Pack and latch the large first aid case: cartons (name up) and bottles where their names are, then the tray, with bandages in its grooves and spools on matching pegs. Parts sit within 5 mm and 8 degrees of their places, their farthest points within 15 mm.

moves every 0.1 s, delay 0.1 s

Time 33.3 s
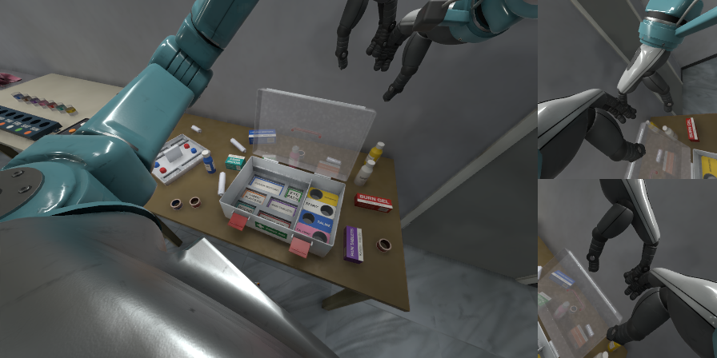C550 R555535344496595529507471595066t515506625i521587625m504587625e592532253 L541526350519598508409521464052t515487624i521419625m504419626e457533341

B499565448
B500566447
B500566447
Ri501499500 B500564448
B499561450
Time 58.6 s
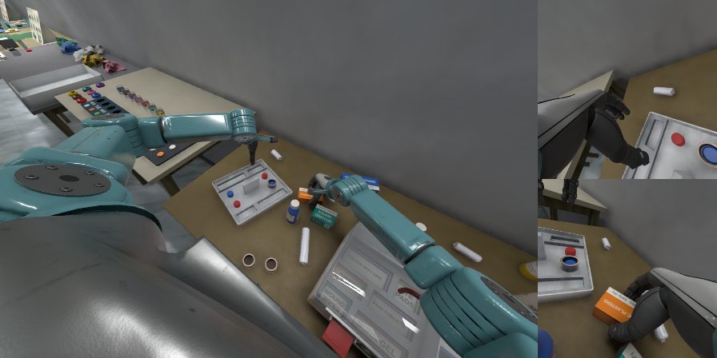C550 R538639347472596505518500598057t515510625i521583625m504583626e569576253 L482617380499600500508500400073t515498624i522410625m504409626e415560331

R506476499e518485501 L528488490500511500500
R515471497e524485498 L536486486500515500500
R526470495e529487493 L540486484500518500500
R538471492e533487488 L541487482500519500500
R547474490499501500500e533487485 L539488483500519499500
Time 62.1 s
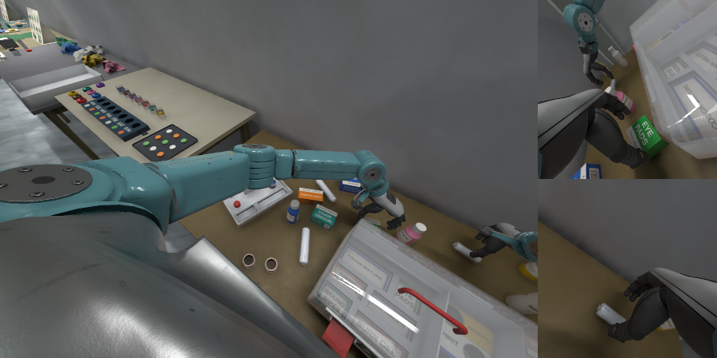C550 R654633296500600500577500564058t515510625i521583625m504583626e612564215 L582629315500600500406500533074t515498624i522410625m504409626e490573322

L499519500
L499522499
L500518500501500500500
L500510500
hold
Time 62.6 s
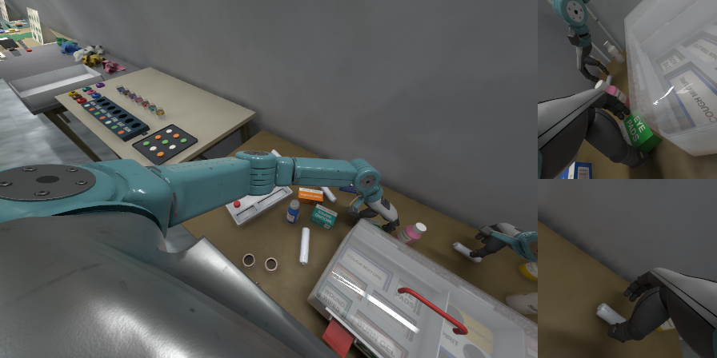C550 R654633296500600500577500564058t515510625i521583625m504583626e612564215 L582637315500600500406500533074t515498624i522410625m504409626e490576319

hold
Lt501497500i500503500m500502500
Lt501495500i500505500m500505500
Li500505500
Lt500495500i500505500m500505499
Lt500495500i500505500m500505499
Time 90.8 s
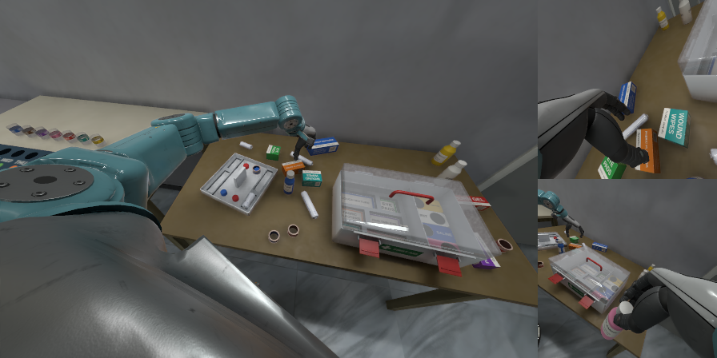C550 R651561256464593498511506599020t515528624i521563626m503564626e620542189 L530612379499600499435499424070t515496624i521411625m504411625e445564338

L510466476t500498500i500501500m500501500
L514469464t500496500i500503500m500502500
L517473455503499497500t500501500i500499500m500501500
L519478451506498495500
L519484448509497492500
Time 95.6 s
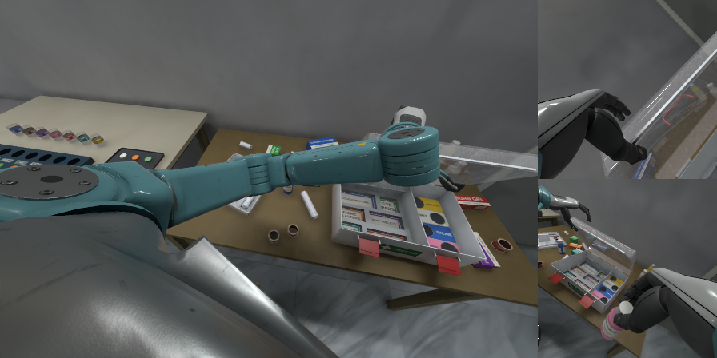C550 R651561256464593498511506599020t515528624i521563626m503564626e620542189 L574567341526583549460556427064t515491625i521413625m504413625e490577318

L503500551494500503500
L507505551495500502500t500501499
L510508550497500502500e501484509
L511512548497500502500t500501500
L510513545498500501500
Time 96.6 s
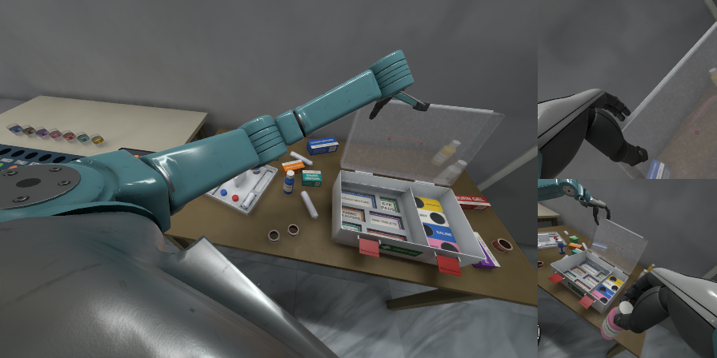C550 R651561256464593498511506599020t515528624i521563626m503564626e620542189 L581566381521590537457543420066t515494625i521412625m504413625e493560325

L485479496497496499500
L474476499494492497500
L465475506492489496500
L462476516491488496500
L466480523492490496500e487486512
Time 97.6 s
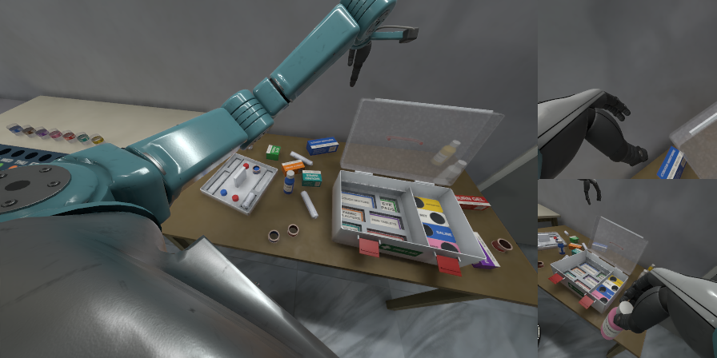C550 R651561256464593498511506599020t515528624i521563626m503564626e620542189 L558548390521594527478532408066t515494625i521412625m504413625e486552333

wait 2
B506496500
B517488500
B528480500
B538474500
B544469499
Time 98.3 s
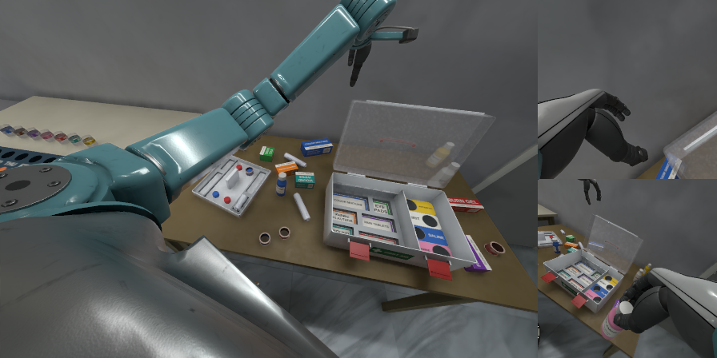C550 R651561256464593498511506599020t515528624i521563626m503564626e617542189 L558548390522594527478532408066t515494625i521412625m504413625e484552332

B547466499
B547466500
B545468500
B539472499
B531478499
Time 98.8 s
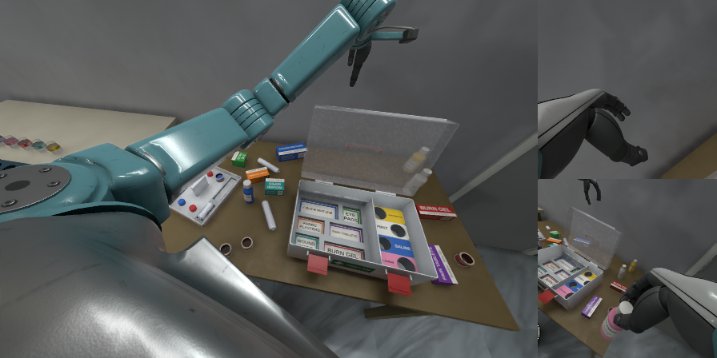C550 R651561256464593498511506599020t515528624i521563626m503564626e617542189 L558548390521594527478532408066t515494625i521412625m504413625e483552332

B521486500
B509494500
hold
hold
hold
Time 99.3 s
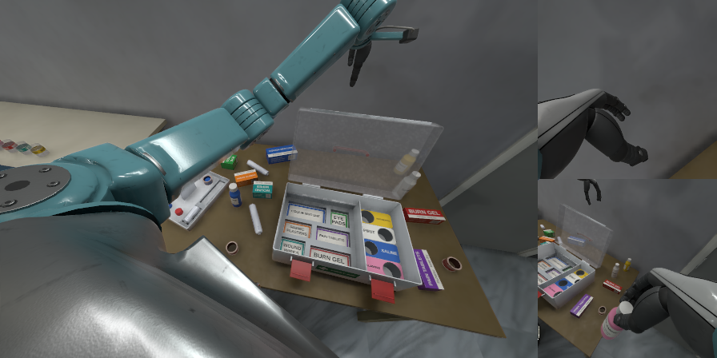C550 R651561256463593498511506599020t515528624i521563626m503564626e620542189 L558548390521594527478532408066t515494625i521412625m504413625e486552333

hold
hold
hold
R492488502 L494491497499499500500t500502500i500498500m500497500
R484478505 L488485496498498500500t500504500i500497500m500496500
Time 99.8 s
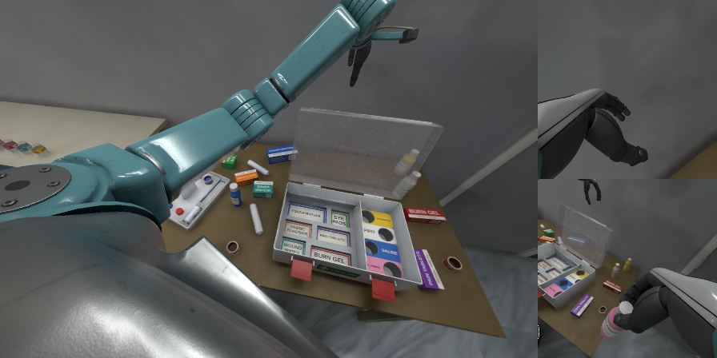C550 R651561256464593498511506599020t515528624i521563626m503564626e620542189 L558547390521594527478532408066t515494625i521412625m504413625e486552333

R472475509 L477489498498497499500
R461478512 L469501503497496499500
R453485515i499496498m501495498 L465516511495495499500
R451493516t500509498i499495498m501494498 L465527518494494498500
R451501516500496501500t500510497 L468534522494493498500
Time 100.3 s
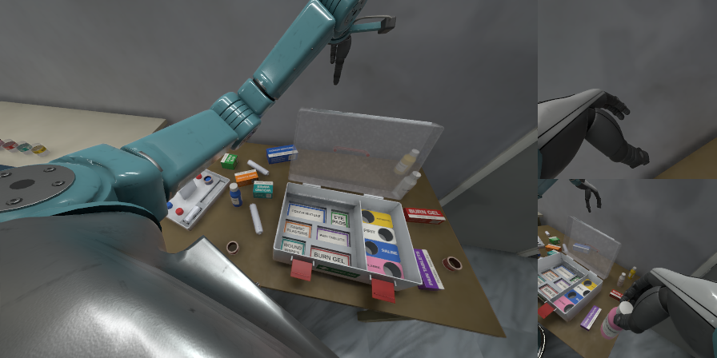C550 R633550262464593498511507599020t515528624i521562625m504564625e620541187 L544548392521595523485526405073t515497625i521410625m504409625e479554336

R451506517499492501500t500511497e500504504 L472538523494493498500
R452513518499489501500 L475541523494492498500
R454518518499487501500m500494497 L477543523494492498500
R457524518498487501500 L479544521494492497500
R460529517498487501500t500509498i500496499 L481545518494492497500
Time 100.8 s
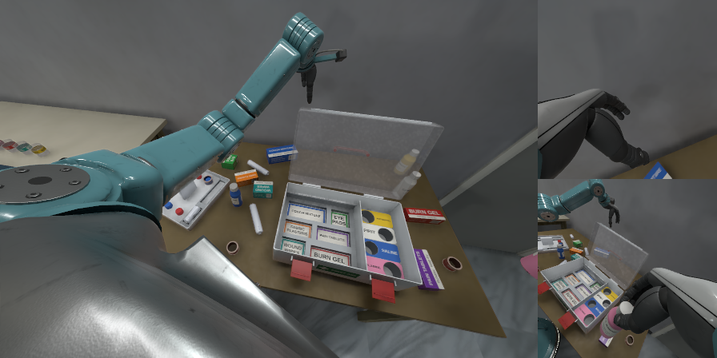C550 R609555270465593491497508600019t515528624i521562625m504564625e619545189 L531567403522596516498517401073t515497625i521410625m504409625e469564336

R464534516499487501500t500508498i500497499m501495498 L482547515495491497500e487516496
R467538515499488501500 L483548513495492496500
R471542515499490501500 L484549509495492496500
R476544514499493500500 L484549506495493497500
R482546511499496500500 L485550502496493497500
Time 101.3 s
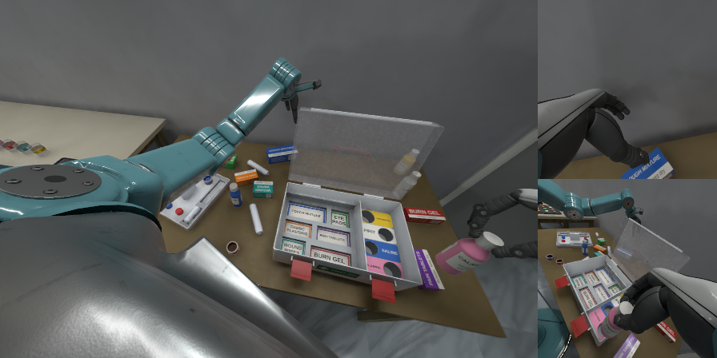C550 R589576279467592480473511596020t515528624i521562625m504564625e618554199 L521594410527596509515505401073t515497625i521410625m504409625e463573333

R486547509 L486549499497494497500
R491543508e494516499 L487549495498496498500
R495538506t500510498i500496499e495513499 L488547492
R498533503t500511498i500495499m500494498 L490540490
R499528502t500509498i500496499m500495498 L493531491
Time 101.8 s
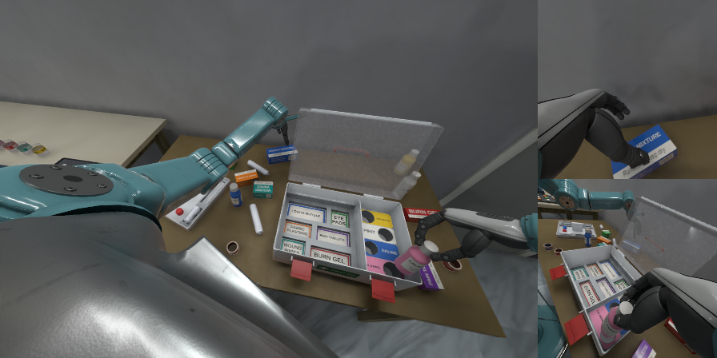C550 R584599283467592478471512595020t515528624i521562625m504564625e615564201 L514620409530595507522500403073t515497625i521410625m504409625e457584327

R500517501t500508498i499497499 L496518494
R500508500 L498509497
hold
hold
hold
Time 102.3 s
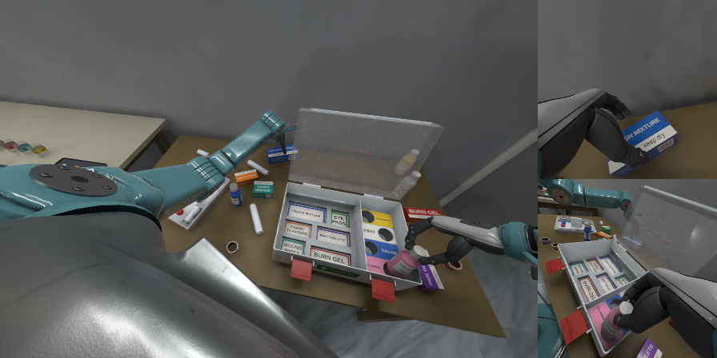C550 R584606284467592479471512595020t515528625i521562625m504564625e613568201 L513627406530595507522500403073t515497625i521410625m504409625e455588324

hold
hold
L500500499
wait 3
R499506499502500497500 L500510500
R499512497503499495500 L501519500
R499514497502499496500 L501523499
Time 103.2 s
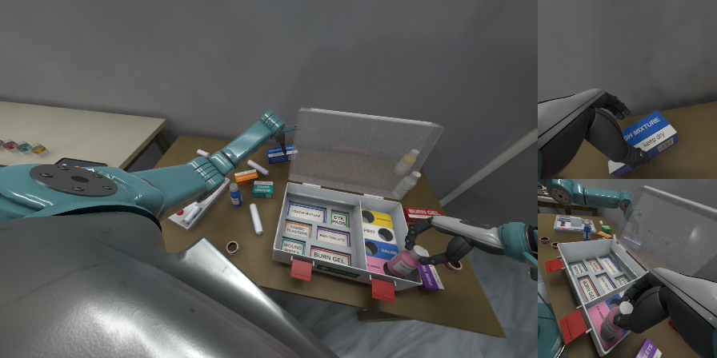C550 R584606284469593480472511595020t515528625i521562625m504564625e613568200 L513629406530595507522500402073t515497625i521410625m504409625e455588324

R500511499 L501519499
R500507501 L500512500500499500500
R500504502501500500500
R500505499503500499500
R499507494506500498500
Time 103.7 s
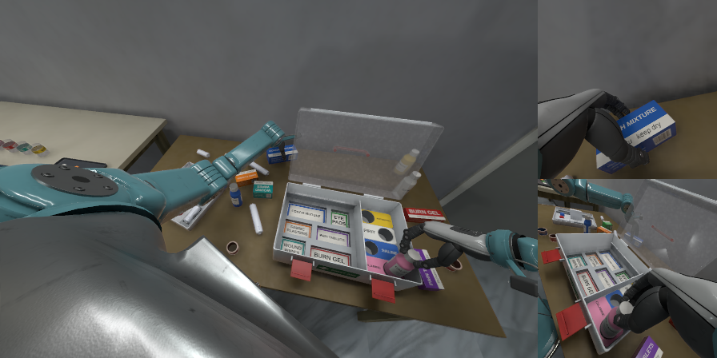C550 R584611283472594482471510595020t515528625i521562625m504564625e612570199 L513637406530595507523500403073t515497625i521410625m504409625e456589322

R498511492508500498500
R498515492508500499500
R499518495505500499500
R499517498
R500511500
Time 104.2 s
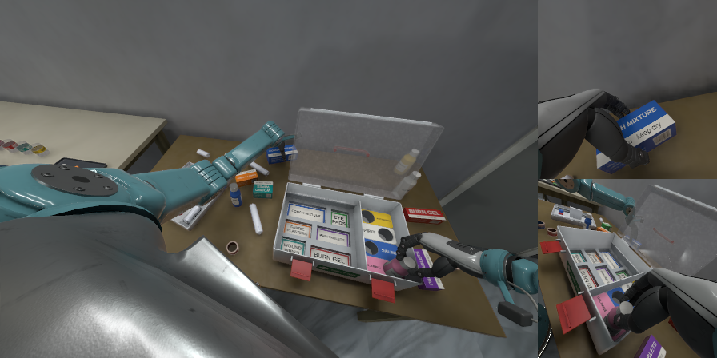C550 R583618280475596492471500596020t515528625i521562625m504564625e611572191 L513636406530595507523500403073t515497625i521410625m504409625e456589322

hold
hold
hold
Rt500504499i500499500m500498499 Lt500496500i500506500m500505500
Rt499500500i500499500m500499500
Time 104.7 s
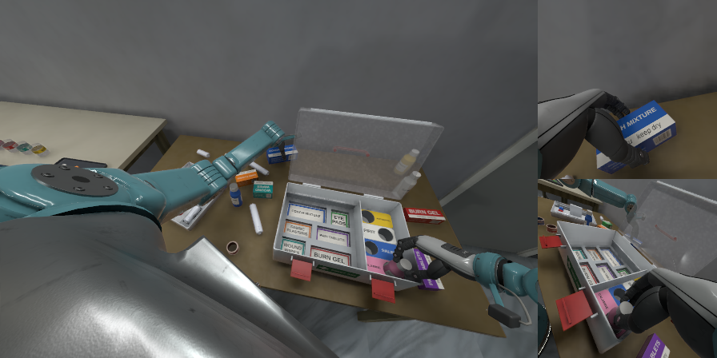C550 R583621280475596493471500596020t515528625i521562625m504564625e611573190 L513636406530595507523500403073t515497625i521410625m504409625e457589322

Rt500499500i500501500m500501500 Li500506500m500505500
Rt500499500i500502500m500502500 Lt500497500i500506500m500505500
Rt500498500i500503500m500502500 Lt500497500i500505500m500505500
Rt500497500i500503500m500503500 Lt500497500i499500500m500505500
Rt500497500i500504500m500503500 Lt500496500i500499500m500505500
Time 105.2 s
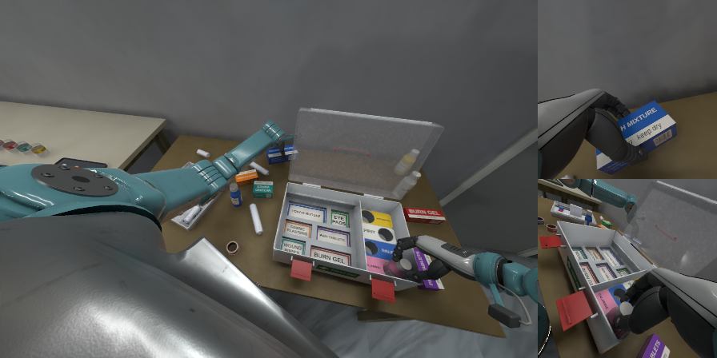C550 R583621280475596492471500596024t515526625i521564625m504566625e611573190 L513636406530595507523500403061t515493625i521418625m504416625e457589322

Lt500501500i500501500m500500501
Lt500496500i500504500m500501500
Ri500501500m500501500 Lt501492500i500507500m500502499
Ri500501500 Lt501489500i500507500m500503499
hold
R500495500i500501500 L500494500t500489499i500507499m500504499
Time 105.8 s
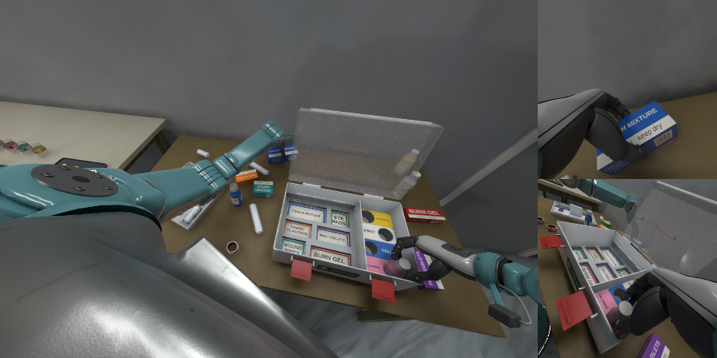C550 R583621280475596492471500596031t515523625i521569625m504570625e611573190 L513636406530595507523500403056t515491625i521420626m504420625e457589322

R500485500t500501500 L500485500
R503476500 L502472501e495493507
R510470501 L504460503t501490499
R518465500500503500500 L507454504
R526460498500507499500 L510451505
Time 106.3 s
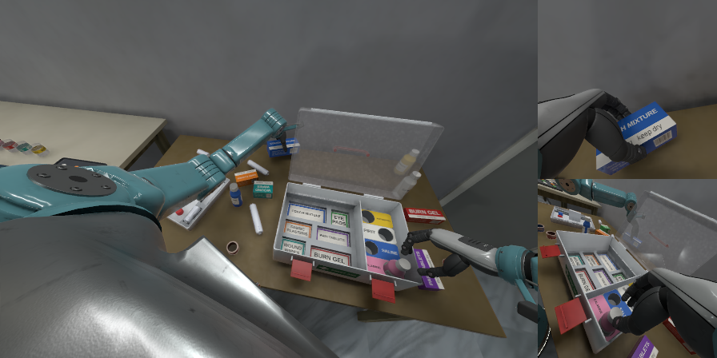C550 R586610281475597493472500596031t515524625i521570625m504570625e613570190 L514623407530595507523500403055t515490624i521421625m504420625e455587325

R532457495500511497500 L511451504
R536458493500514496500e508475487 L512453503
R539460491500515496500e507475485 L512453502500501500500
R541463488499516496500 L513449500501503500500
R542466487499517496500 L514446497502505501500
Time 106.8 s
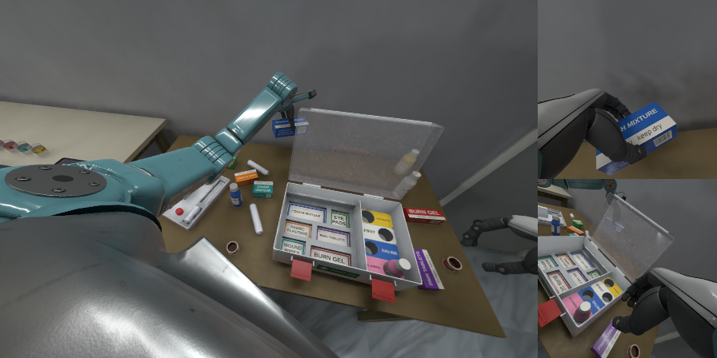C550 R602590278479598497491501600031t515524625i521570625m504570625e617558185 L519601408530595507523500403055t515490624i521421625m504420625e461578331

R544467487499517496500 L514445495504507501500
R545468488499516496500 L513446492505509502500
R545468489498516496500 L512447489506510502500
R544470491498515496500 L512447484506511501500e503480508
R542471493498514496500 L511448480506512501500
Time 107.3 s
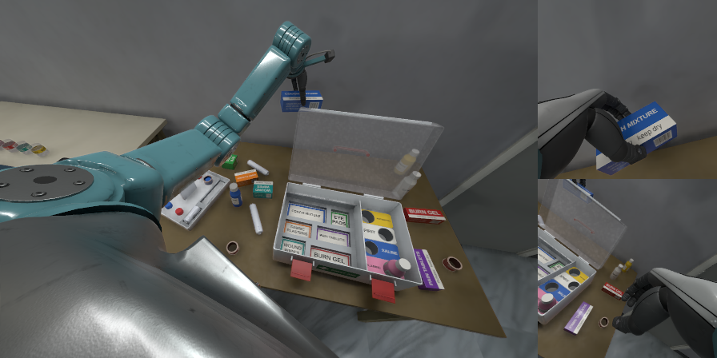C550 R628571271486599501525503597031t515524625i521570625m504570625e618549181 L527569404529595511507509401055t515490624i521421625m504420625e466567335

R536475495499511497500 L509450475507512501500
R527480498499507498500 L509454469507511501500
R517488500499504498500 L508460462506511501500
R507495500 L507466456506511500500
L504476451505510500500
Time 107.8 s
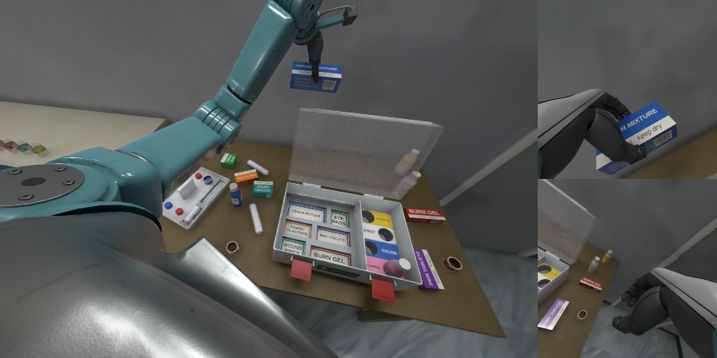C550 R643561269490599500539504592031t515524625i521570625m504570625e619544185 L532545388530594517486521403055t515490624i521421625m504420625e468560338

L502487447504508500500
L501500446503506500500
L500511446e496512497
L499521449e481502504
L499529453499500500500e471494508
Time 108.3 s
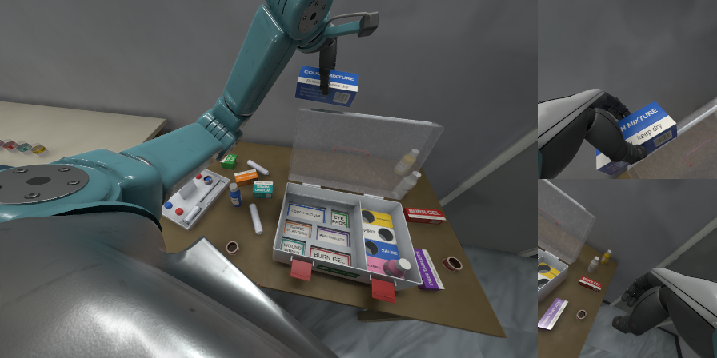C550 R643561269490600500539503592031t515524625i521570625m504570625e619544186 L533543360532593520476528407055t515490624i521421625m504420625e468563336

L498536458e472495507
L498541461e479502503
L498546465e486510498
L498547468e491519493
L498548472e493525490
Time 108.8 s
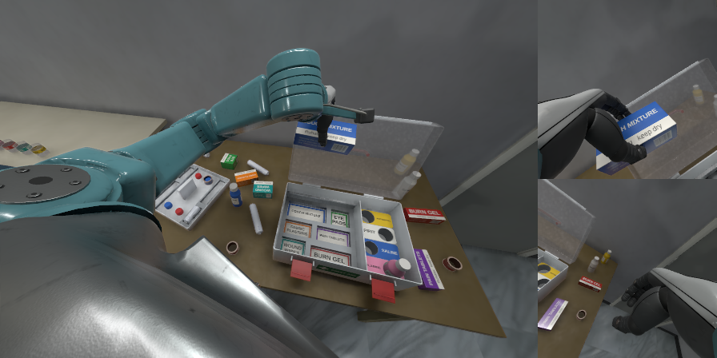C550 R643561269490600500539503592031t515524625i521570625m504570625e619544186 L531564339532593520476528407055t515490624i521421625m504420625e456564338

L499550476e492527488
L500552480e489527487
L499553482e487525485
L499554486e484523485
L500555490e484521485
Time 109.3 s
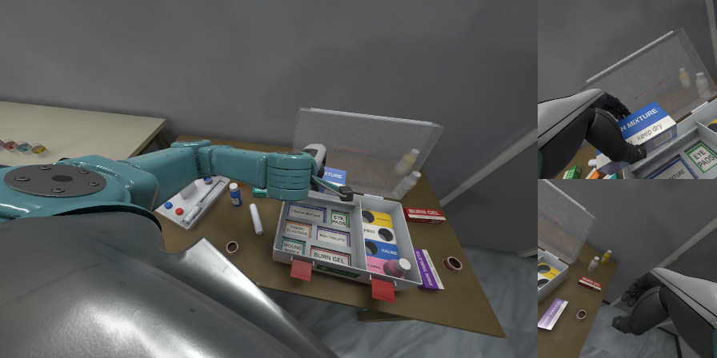C550 R643561269490600500539503592031t515524625i521570625m504570625e619544186 L531592328532593519476528407055t515490624i521421625m504420625e451578332

L500554494e484518486
L500551497e486515488
L500545501e488511490
L500538504e490508492
L500526505e493504495
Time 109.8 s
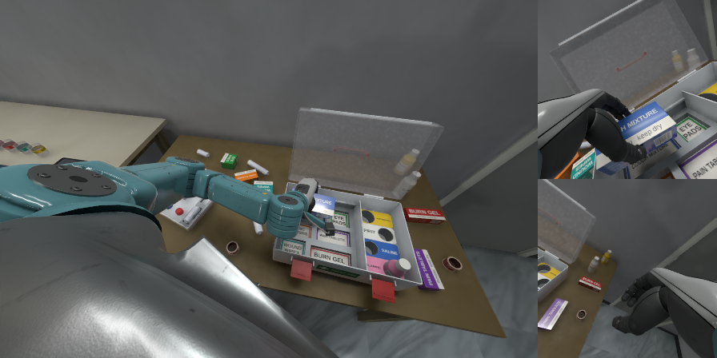C550 R643561269490600500539503592031t515524625i521570625m504570625e619544186 L531618326532593519476528407055t515490624i521421625m504420625e444587325

L500513503
L500504501
hold
hold
hold
L501504503500500498500t502489500
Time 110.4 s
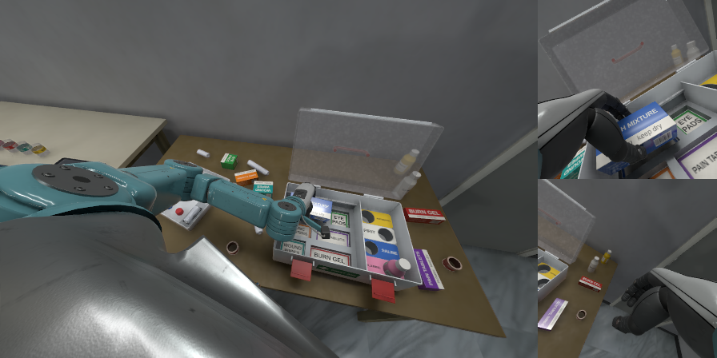C550 R643561269490600500539503592031t515524625i521570625m504570625e619544186 L531624327532593519476527407055t515490624i521421625m504420625e442588323

L501510505
L500513504500500498500
L500512502
L500508500
L501503500
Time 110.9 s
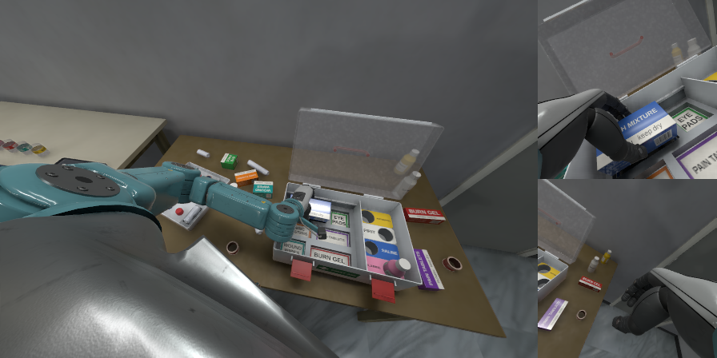C550 R643561269490600500539503592031t515524625i521570625m504570625e619544186 L532629329535592519476528407055t516490625i521421625m504420625e440589322

L500502500499500498500
L498503499499500495500
L497503498
L498502498
L500505500
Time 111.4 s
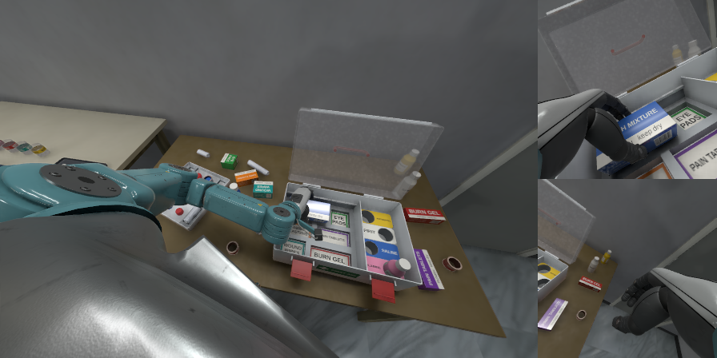C550 R643561269490600500539503592031t515524625i521570625m504570625e619544186 L531631328539590518478528407055t516490625i521421625m504420625e438589321

L500509501
hold
Lt500490499i499507499m500504500
hold
hold
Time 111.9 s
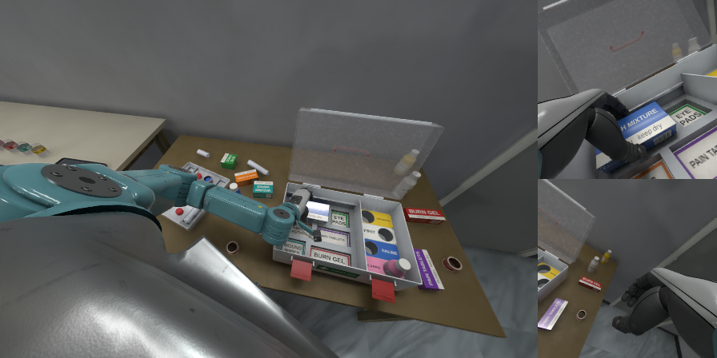C550 R643561269490600500539503592031t515524625i521570625m504570625e619544186 L531633329539590518478529407054t515489625i521420625m504420625e438590321

L500501500t500496500i500504500m500502500
Lt501500500i501500500m500500499
L500500499t500501500i500499500m500499500
Lt500502500i500499500m500499500
Lt500502500i500499500m500498500
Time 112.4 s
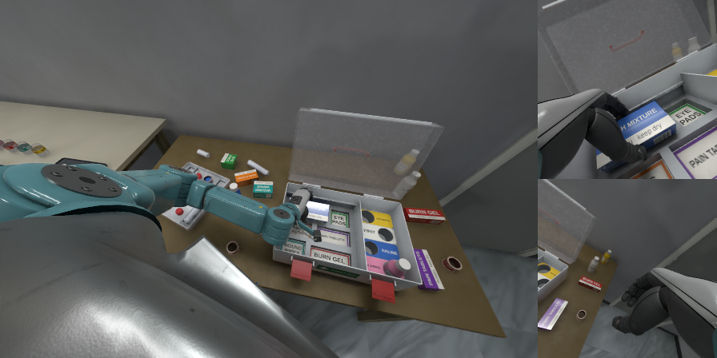C550 R643561269490600500539503592031t515524625i521570625m504570625e619544186 L531634329539590518478528407057t515490625i521418625m504418625e438590321

Lt500503500i500498500m500498500
Li500497500m500497500
Lt500501500m500498500
L499494499i500499500m500499500
L499485496i500501500e501496505
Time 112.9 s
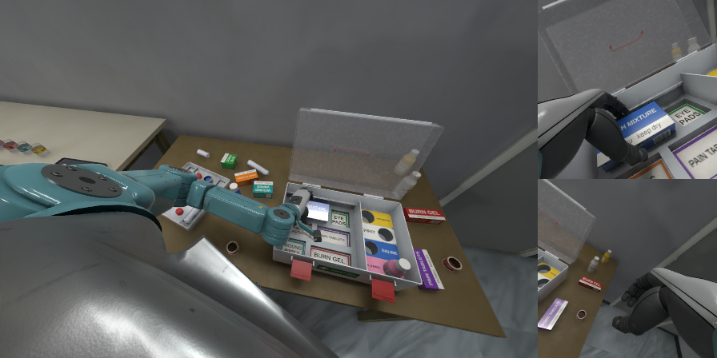C550 R643561269490600500539503592031t515524625i521570625m504570625e619544186 L531633329539590518478528407064t515493625i521415625m504415625e438590321

L498475494i500501500e502494507
L495467493e501493507
L489466497i500498500e495490507
L482468504m500499500e485485509
L473475514500499500500e472478510
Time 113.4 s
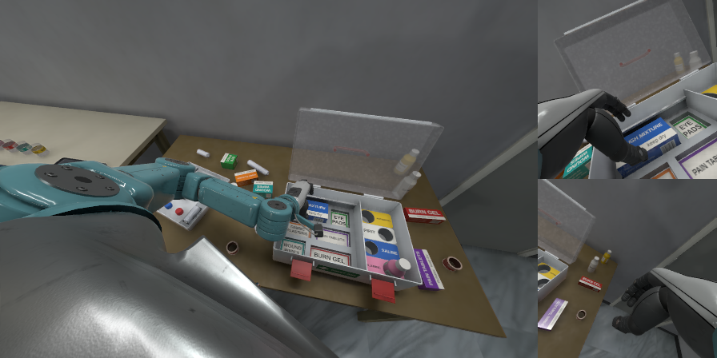C550 R643561269490600500539503592031t515524625i521570625m504570625e619544186 L529620326539590518478528407064t515493625i521415625m504414625e437587324

L464483524e459470508
L461490529499495501500e460470505
L464494530498488503500e474478503
L469497528497483504500
L471499526497481504500
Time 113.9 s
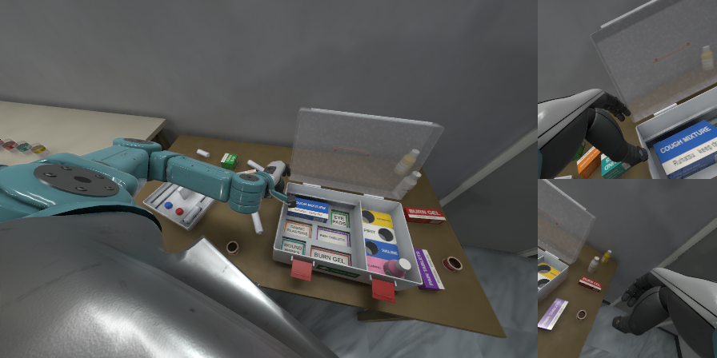C550 R643561269490600500539503592031t515524625i521570625m504570625e619544186 L509611340534592521488526404065t515493625i521413625m504413625e421574327

L472500525497481504500
L474500524497481504500
L476501524496481504500
L477501523496481504500
L477501523496481504500e503495504
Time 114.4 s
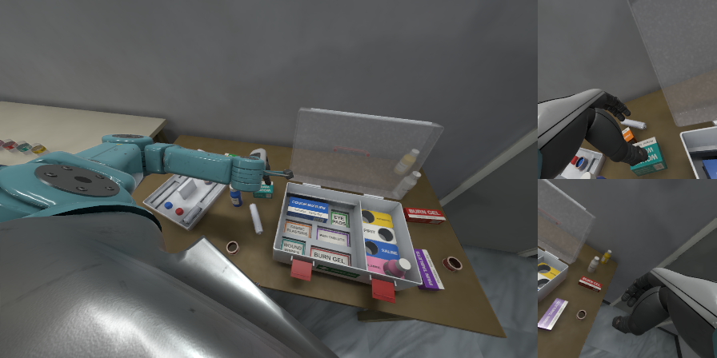C550 R643561269490600500539503592031t515524625i521570625m504570625e619544186 L495611353520595524521520404065t515493625i521413625m504413625e418570328

L477502523496481503500
L478503523496481503500
L478503522495481503500
L479503522495481502500
L478504523495482502500
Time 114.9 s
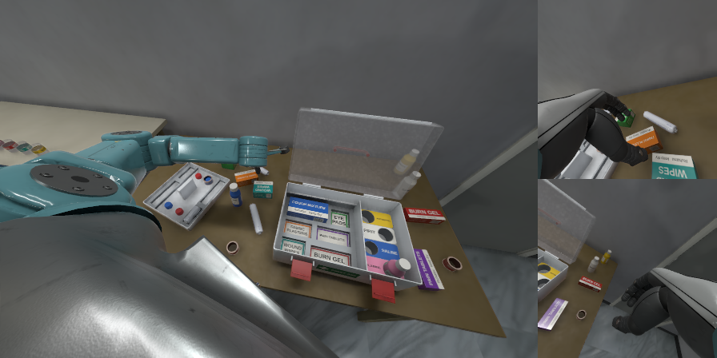C550 R643561269490600500539503592031t515524625i521570625m504570625e619544186 L484613364508597521549514414065t515493625i521413625m504413625e419569329

L478505523496482501500
L478505523496481501500
L478506524495481501500
L478508525495481500500e506498504
L477510525495482500500
